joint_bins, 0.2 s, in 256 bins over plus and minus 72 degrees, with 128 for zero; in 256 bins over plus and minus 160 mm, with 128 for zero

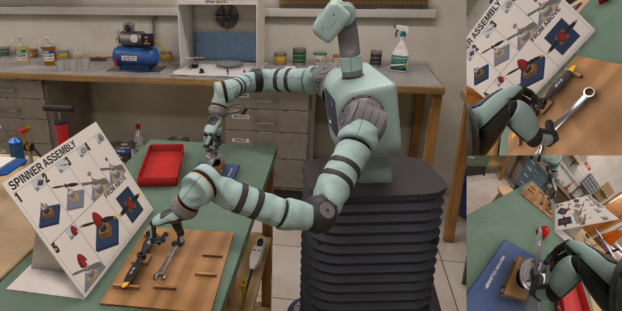R joints 77 56 -60 112 95 -69 32, 498 -67 88, 0 -1 -100, 51 86 -1, 13, tips 14 21 90, 14 57 92, 5 36 61. L joints 37 50 11 79 83 -94 13, 588 466 48, 1 0 -100, -98 19 -1, 14, tips 14 -20 91, 14 -58 91, 5 -37 62. Torso joints 199. Base. Camera 416 1499 683, 1 -93 -36, -100 0 -1

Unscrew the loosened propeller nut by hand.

132 125 122 138 106 108 194 39 128 128 128 128 127 128 128 129 129 128 128 128 128 128 128 128 47 128 128 128 128 128 128 128 128 128 129 128 128 128
